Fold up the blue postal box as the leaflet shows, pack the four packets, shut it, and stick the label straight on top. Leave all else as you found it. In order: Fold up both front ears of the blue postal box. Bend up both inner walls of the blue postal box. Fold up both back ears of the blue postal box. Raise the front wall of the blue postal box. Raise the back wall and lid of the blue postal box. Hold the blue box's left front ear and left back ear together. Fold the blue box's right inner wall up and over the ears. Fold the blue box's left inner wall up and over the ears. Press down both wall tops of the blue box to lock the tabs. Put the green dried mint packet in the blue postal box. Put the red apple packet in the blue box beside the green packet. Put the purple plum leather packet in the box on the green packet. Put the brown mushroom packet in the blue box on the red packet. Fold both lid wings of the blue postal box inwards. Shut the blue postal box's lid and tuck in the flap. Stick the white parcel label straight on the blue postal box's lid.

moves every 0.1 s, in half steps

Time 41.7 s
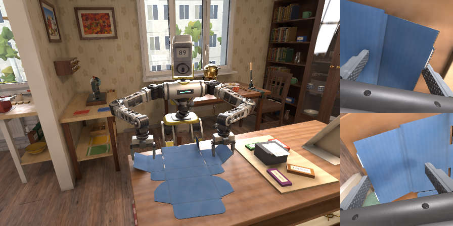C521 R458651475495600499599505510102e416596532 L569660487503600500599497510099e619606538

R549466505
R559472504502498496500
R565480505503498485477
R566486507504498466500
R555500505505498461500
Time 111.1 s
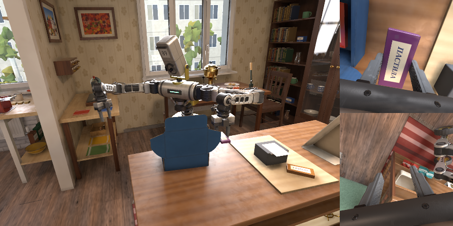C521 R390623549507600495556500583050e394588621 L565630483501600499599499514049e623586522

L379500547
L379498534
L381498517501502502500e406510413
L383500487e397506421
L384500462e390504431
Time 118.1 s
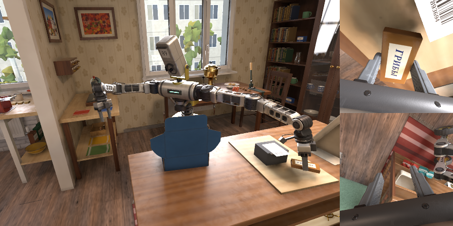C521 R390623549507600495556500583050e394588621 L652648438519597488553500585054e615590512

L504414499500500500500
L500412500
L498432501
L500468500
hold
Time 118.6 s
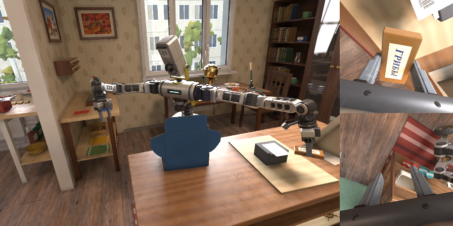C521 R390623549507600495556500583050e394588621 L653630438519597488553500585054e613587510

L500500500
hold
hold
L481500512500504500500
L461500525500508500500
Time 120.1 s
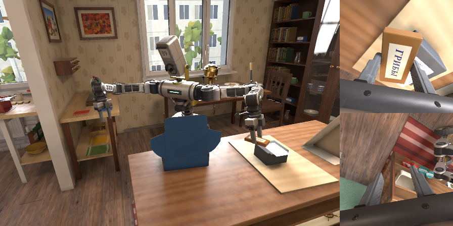C521 R390623549507600495556500583050e394588621 L605629471515597482576500564054e632582544

L380502548501522502500e496510482
L378500542501524502500
L377500541501524502500
L377500541501524502500
L377500531501524502500
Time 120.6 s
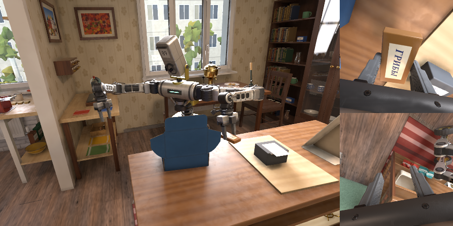C521 R390623549507600495556500583050e394588621 L576630482511597480587500548054e629584533

L375500519501526502500
L374502505500526500500
L374500492500526500500
L374500485500526500500
L374500482498526501500e398516412
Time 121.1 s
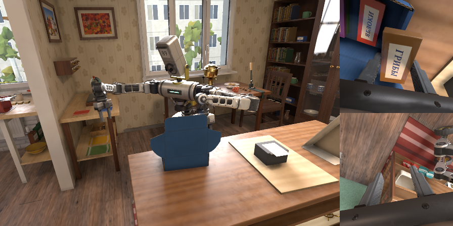C521 R390623549507600495556500583050e394588621 L542630482507597479596499526054e609590505

L388516484500524503500
L413540487500518500500
L445574492500512500500
L476604496
L497598500
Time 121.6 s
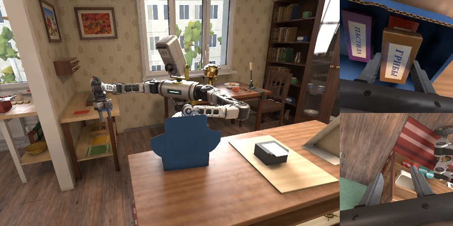C521 R390623549507600495556500583050e394588621 L522647480504597478599499513054e592596495

L503564500
L503534500
L503520500500500500516
L503512500
hold
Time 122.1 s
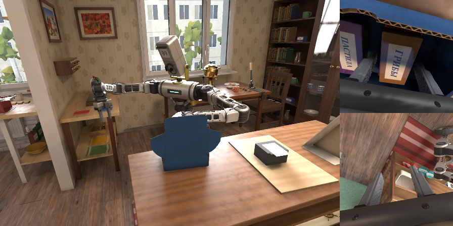C521 R390623549507600495556500583050e394588621 L523655480503597478599499513070e593600496

L500502500
L500500500
L500470500
L500424500
L500398500500504500500e501462494
L501398502501510502500
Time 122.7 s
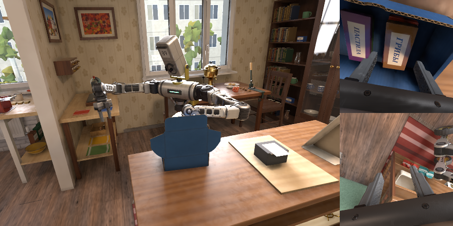C521 R390623549507600495556500583050e394588621 L523642480503597478599500511070e593595495

L505420503504526499500
L508448507509548498480
L509472511510568497500
L511484514510578497500
L511490514512584496500
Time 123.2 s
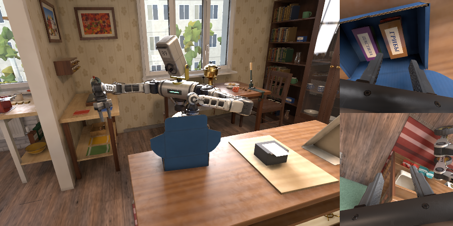C521 R390623549507600495556500583050e394588621 L525628482495599485593499464050e597591497

L511492514511586494500
L511492514509586493500
L512490516507586489500
L512490516506584488500
L511490514506584488500e492490493
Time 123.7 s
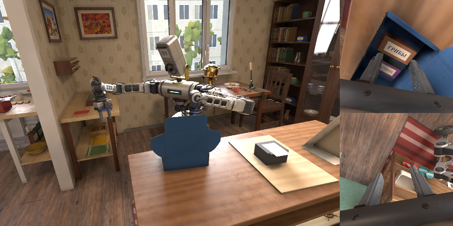C521 R390623549507600495556500583050e394588621 L527626486496600497547499412050e598590498

L510494510504564492500
L504498505502530496500
hold
L500500500
hold
hold
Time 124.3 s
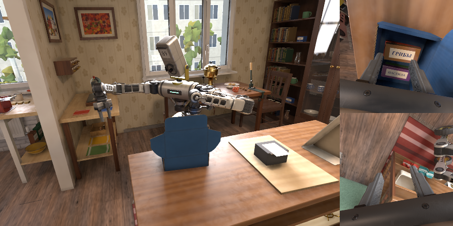C521 R390623549507600495556500583050e394588621 L529625488500600500513500401050e598589498

hold
B500500501
B500500503
B500500505
B500500507
B500500508
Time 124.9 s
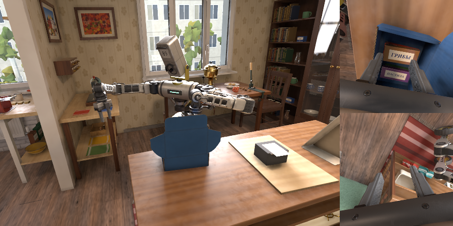C521 R390623547507600495555500584050e393588619 L531625488500600500514500401050e599589499

B500500510
B500500511
B500500513
B500500514
B500500515
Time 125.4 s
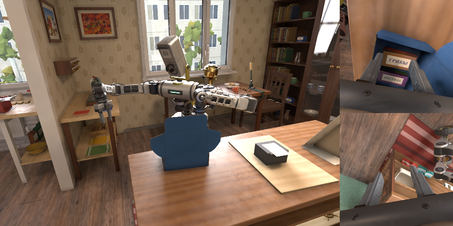C521 R393623541507600495551500586050e393588614 L536625488500600500519500402050e604589502

B500500516
B500500517
B500500517
B500500517
B500500518
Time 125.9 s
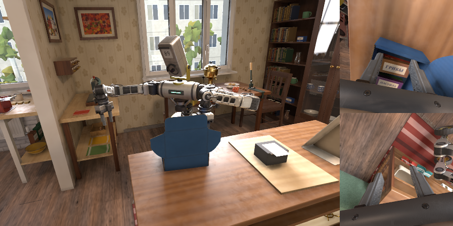C521 R397623533508600496545500589050e392588606 L543625489500600500525500403050e610589508

B500500518
B500500517
B500500517
B500500516
B500500515
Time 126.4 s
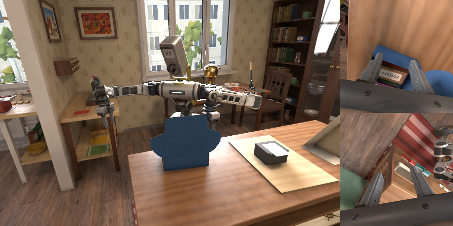C521 R402623525508600496539500592050e393588597 L551625491500600500531500405050e616589513

B500500514
B500500513
B500500511
B500500510
B500500509
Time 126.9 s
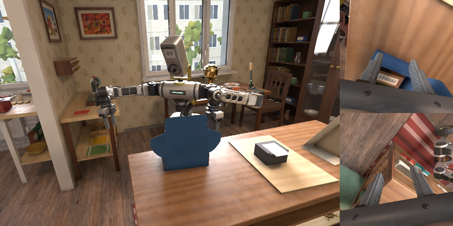C521 R406623520508600497535500594050e393588592 L556625493500600500535500406050e620589518

B500500507
B500500504
B500500503
hold
B500500502
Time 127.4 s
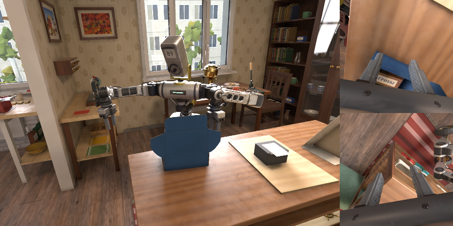C521 R407623519508600497534500594050e393588589 L557625493500600500537500407050e621589520

B500500503
B500500506
B500500509
B500500511
B500500513
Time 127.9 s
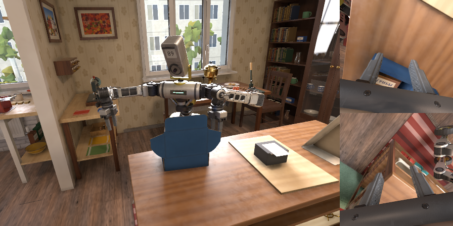C521 R409623515508600497531500595050e394588586 L560625494500600500539500408050e623589522

B500500515
B500500516
B500500517
B500500517
B500500517
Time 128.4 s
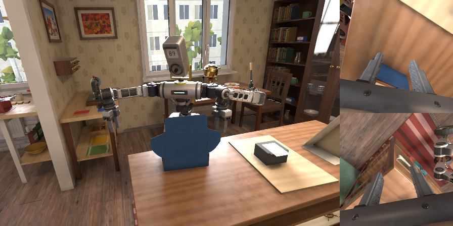C521 R414623509508600498526500597050e395588579 L566625496500600500544500410050e628589528

B500500516
B500500516
B500500515
B500500513
B500500510
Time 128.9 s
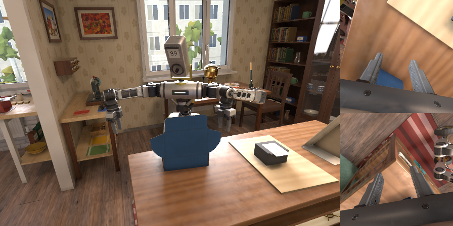C521 R420623503509600498520500598050e397588571 L573625499500600500550500413050e632589535

B500500508
B500500506
B500500504
B500500504
B500500513
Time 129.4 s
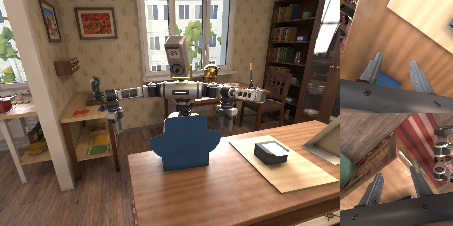C521 R422623501509600498518500598050e397588569 L575625501500600500552500414050e634589537

B500500529
R503500498 B500500547
L503500500 B500500558
B500500563
B500500562
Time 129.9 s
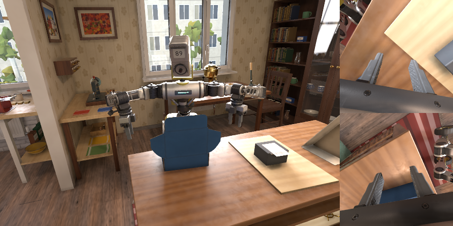C521 R444623484509600500499500600050e405588548 L594625513500600500567500426050e643589557

B500500554
B500500540
B500500522
R498500501
R497500502 L499500498
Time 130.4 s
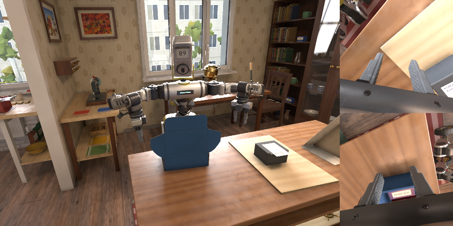C521 R457623477509600501489500599050e413588534 L603625521500600500574500433050e648589573

L499500498
hold
hold
R511478456503500485500 L474490460496514508500
R522458414504498469500 L450480420493528513500
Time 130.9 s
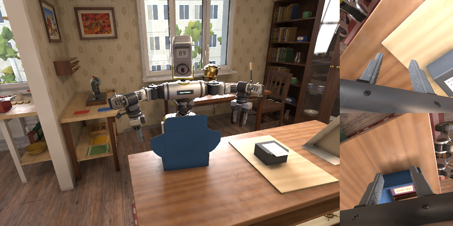C521 R458620471516599502489500599050e415588532 L599623515496600498569501428050e647589570

R526456406505498468500 L446480412494530515500
R521462423502498473500 L456484431493526513500
R518462432501498476500 L461484441491524512500
R513472449501500482500 L457482432493526513500
R507488474 L445478414492530516500
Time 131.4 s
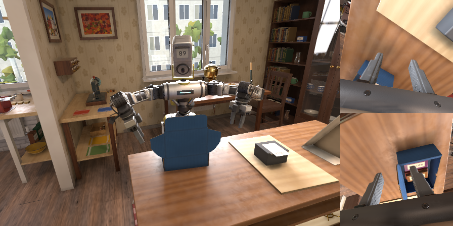C521 R462611454536593506487499599050e433582519 L588619497485599496551504414050e638590553

L435474404489534519500
L433472402489536519500e433488431
Re497496502 L435474401489538519500e424482432
L434474399489538519500e411478435
L449480423491528515500
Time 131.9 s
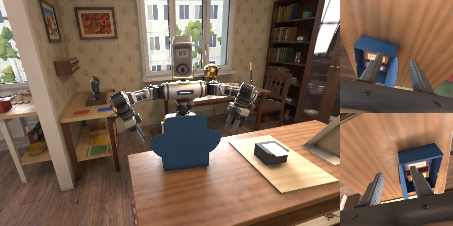C521 R462611453537593505488500599050e434581519 L571612471466594496519503402050e618586534

L476488463493514508500
L495498491
L502500499
hold
R517506502 L485506497
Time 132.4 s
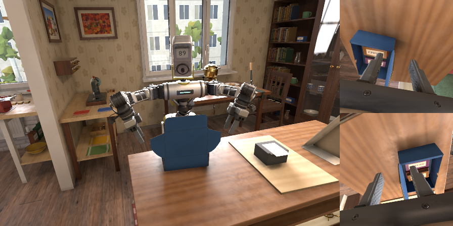C521 R462611453537593505488500599050e434581519 L567611466463593496512501401050e613585531

R547514509503500500500 L454514493
R566522509 L434522491503500500500
R567528508 L434528491
R549522507500500500460 L452522494500500500460
R522510503500500500460 L478510497499500498460
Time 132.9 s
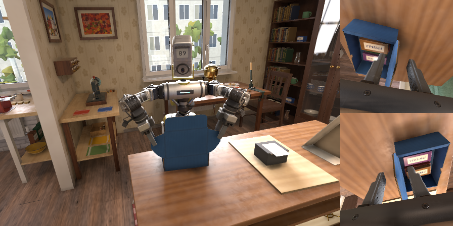C521 R477617455537593506488498599027e435586518 L553616464463593497512502401026e605587528

R504500502499500498460 L494502499500500500460
R500500500499500498489 L500500500500500500489
hold
hold
R499500506500516500500 L499500506500486500500
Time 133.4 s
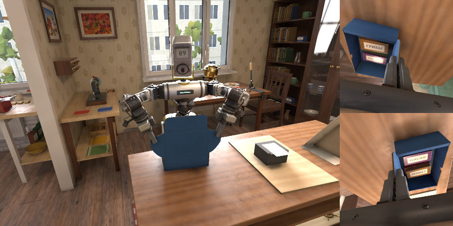C521 R477616455537593505489499599002e435586518 L553616465463593497513502401002e604587527

R500500516500542500500 L497500515500460500500
R503500526500566500500 L491500525500434500500e550506522
R508500532500584500500 L485500530500414500500
R514500534501596502500e444500539 L478500530502404499500
R520500532501598502500 L471500528502402499500
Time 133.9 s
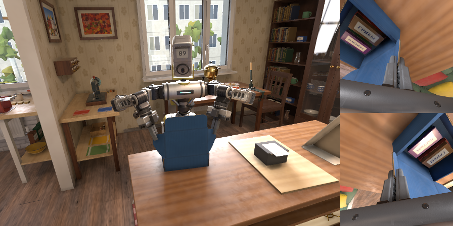C521 R478616462533593482548500588002e420589527 L550616471473593475568500427002e614588532

R526500530503598500500 L467500523502400499500
R531500524503600500500 L464500516503400500500
R535500518503602500500 L461500508503400500500
R537500512503598500500 L461500502502404499500
R533500507501584502500e557480463 L468500498502414499500e416478474
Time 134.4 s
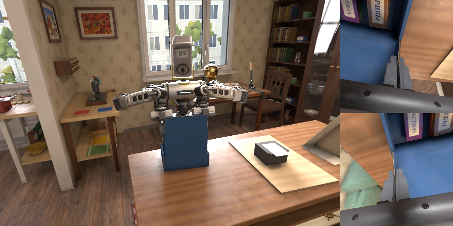C521 R488616468502593463600500507002e425586524 L539616474507593464598500517002e601584526

R522500503500556500500 L478500497502442499500
R508502501500520500500 L493500498500480500500
R488502497502468499500 L514500502501534502500
R469502496502424499500 L531500504501576502500
R463502491502402499500 L538500500500596503500
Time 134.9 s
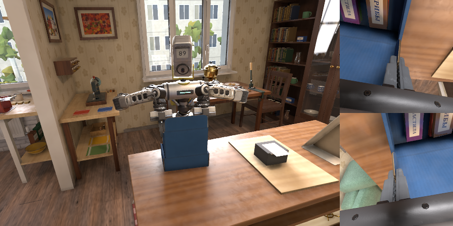C521 R485616467510593465596500527002e425586524 L542616474499593464600500497002e601584526

R465502487499406498534 L538500496498594501534
R478502492499442498500 L522500496500558500500e539506518
R492500496500480500500 L509500498500520500500
hold
R496496501498496501500 L504498502498504501500
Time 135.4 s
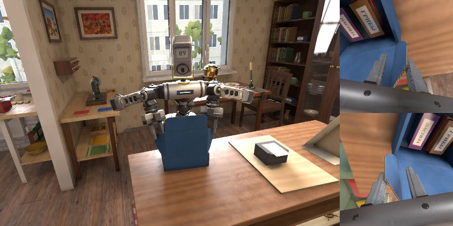C521 R482616466522593471580499559036e419588528 L546616474485593467592501462036e611586530

R481478508493466495500 L517478512492534503500
R461458512490434487500 L534458521486566508500
R450464504487418480500 L548464516484584515500
R446484489489412476500 L555484502483588521500
R459508474490424477500e508512491 L543508484486574521500
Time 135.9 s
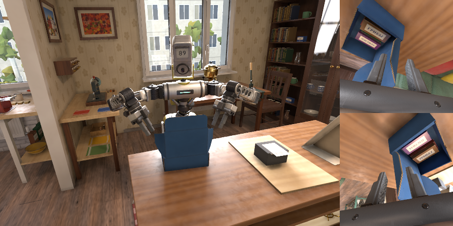C521 R472610467548586484536498593036e413590534 L555609477458586472557502418036e625591539

R484524464494444482500 L525524470491554517500
R498532458497458487500 L512534463496544514500
R501536459500460487500 L509536460494540512500
R502536460499462486500 L509536460494538512500
R517536476497474487500 L489534473496528511500
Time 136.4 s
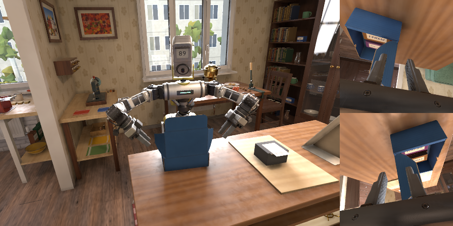C521 R470618456563577506493498600036e427592523 L560617467438578490518502402036e620598536

R540534496498488491500 L460534488497512510500e477514487
R550524512501498494500 L446524499498502507500
R550510519501500494500 L447510506499500506500
R544502514501502494500 L453502501499498506500
R542500502499502493500 L458500492499498508500
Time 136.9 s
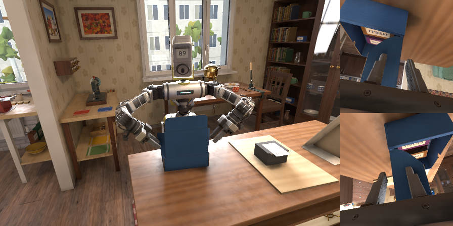C521 R482623458568572509488498599036e429597522 L547622466431572493512502401036e614601533

R545502493501500489500 L458500485499500511500
R548502490502500486500 L456502479497500512500
R551502493502500486500e518506491 L452502481497500512500
R553500499501500489464 L447500488499500511464
R541500506 L460500498
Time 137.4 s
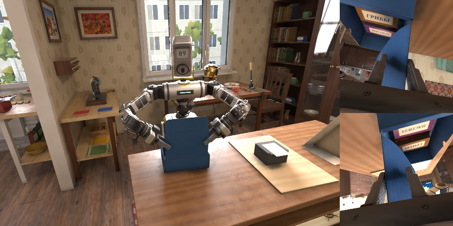C521 R494623457575565510488498599036e433600520 L536623462425565492512501401035e607604530

R520500512 L479500506500498503500
R503500510 L493500511
R504500505
hold
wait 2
R502500499499502498514 L497500500501498502515
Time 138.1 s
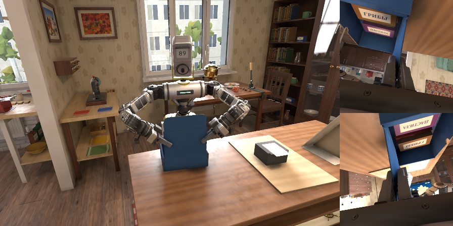C521 R495623459575565511487499599007e432601520 L534623463424565492512501401006e607605530

R493500498500502500518 L507500499500498500519
R458500495500502503500 L542502505500498497500
R423500492499502508509 L577500511502500493509
R406498490498502514500 L593500511503500488500
R410498489498500517500 L589498509502500483500e542476521
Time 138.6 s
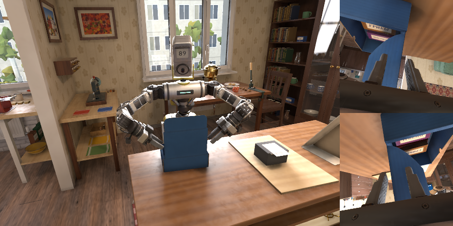C521 R485623458573568510488499599034e429598522 L545623465426567492512502401034e614604534

R422500488499500518500 L580498508501500482500
R436494484498500520466 L563500509502500480540
R475462461491502527500 L520516525503500478540
R513430439486504534500 L476528544503500478540
R544412443482504539500 L455534556503502478531
